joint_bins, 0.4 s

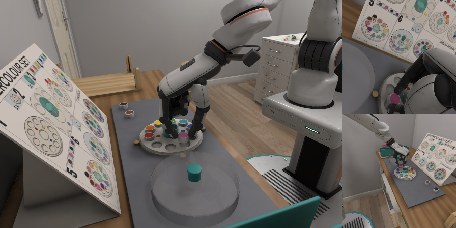R joints -10 10 113 -53 40 61, 648 33 63, 1 0 -100, 87 -50 1, 10, tips 21 42 177, 22 86 178, 9 62 90, -14 59 81, -31 59 73. Torso joints 379. Camera 895 443 367, -42 -78 -47, -87 49 -4

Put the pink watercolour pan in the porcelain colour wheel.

127 128 131 126 126 132 0 128 128 128 128 128 128 128 129 128 128 128 128 128 128 128 128
